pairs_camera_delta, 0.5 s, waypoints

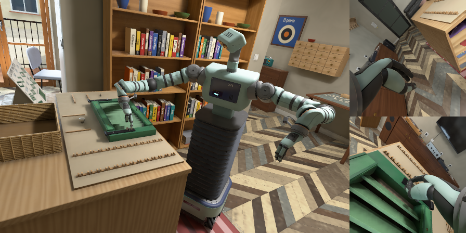R -262 38 1152, -13 90 41, 42 42 -80, 0, tips 28 65 80, 23 88 103, 5 33 54. L 431 168 850, -14 90 40, 76 -17 63, 12, tips 12 -27 104, 20 -51 105, 6 -52 105. Base. Camera 600, 13 -90 -40

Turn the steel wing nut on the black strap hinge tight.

R: position x=-10 y=+9 z=-23 rotation rx=+0.0 ry=-0.1 rz=-0.2 thumb thumb_x=+0 thumb_y=+0 thumb_z=+0 index index_x=+3 index_y=+5 index_z=-2 middle middle_x=+0 middle_y=+0 middle_z=+0 | L: position x=+0 y=+0 z=+0 grip=-1 thumb thumb_x=+0 thumb_y=+0 thumb_z=+0 index index_x=+0 index_y=+0 index_z=+0 middle middle_x=+0 middle_y=+0 middle_z=+0 | base forward=+0 left=+0 turn_left=+0.0
